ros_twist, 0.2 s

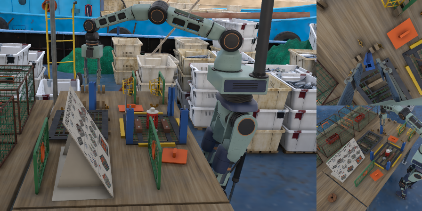R 685 -189 162, 0 0 -100, -96 29 0, 46. Base. Camera 610 1841 681, -13 -94 -31, -99 12 4

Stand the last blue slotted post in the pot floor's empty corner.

twist: {linear: {x: -0.002, y: 0.000, z: -0.094}, angular: {x: 0.00, y: 0.00, z: 0.00}}
gripper: {position: 0.046}
cmd_vel: {linear: {x: 0.000, y: 0.000}, angular: {z: 0.00}}
